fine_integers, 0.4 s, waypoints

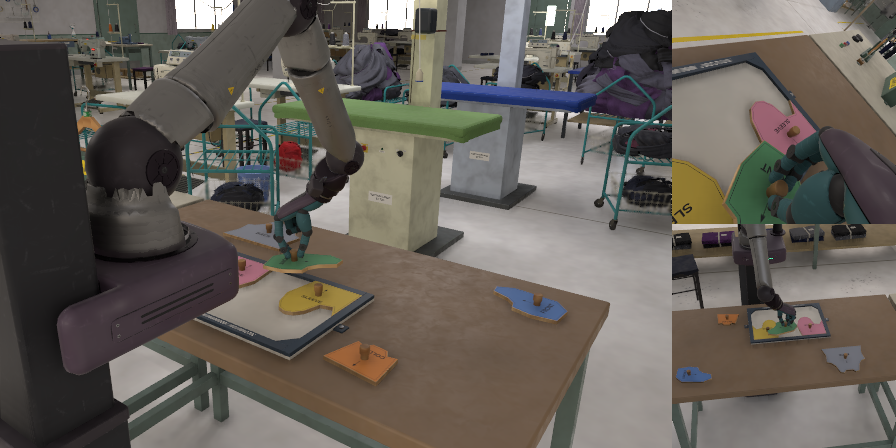R 517 121 82, 2 -4 -100, -31 95 -4, 9, tips 15 34 125, 25 58 126, 6 58 125, -10 41 58, -21 38 54. Base. Camera -372 -614 554, 77 54 -33, 58 -81 1
51733,12131,8220,-4896,30878,-630,886,1471,3384,12454,2495,5770,12602,604,5770,12520,-952,4085,5818,-2056,3823,5394,0,0,0

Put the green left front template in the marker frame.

45527,18295,8227,-12884,28361,-709,0,1652,4804,12024,2269,4988,12374,638,5218,12306,-975,4023,5839,-2012,3850,5447,-14,-5,0
